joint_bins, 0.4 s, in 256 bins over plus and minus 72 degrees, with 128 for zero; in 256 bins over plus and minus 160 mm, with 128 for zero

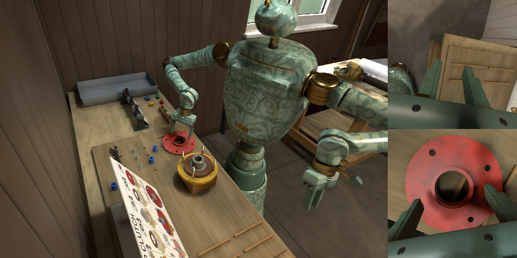R joints 50 64 -78 135 71 -94 -98, 336 -248 84, 24 0 -97, 33 -94 8, 92. L joints 82 86 -82 128 96 -95 -37, 399 413 220, 30 15 -94, 91 -35 24, 32. Torso joints 384. Base. Camera 988 414 832, -60 -52 -61, -69 72 5

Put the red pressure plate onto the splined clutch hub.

123 125 127 120 120 136 123 213 128 128 128 128 128 128 128 74 128 128 128 128
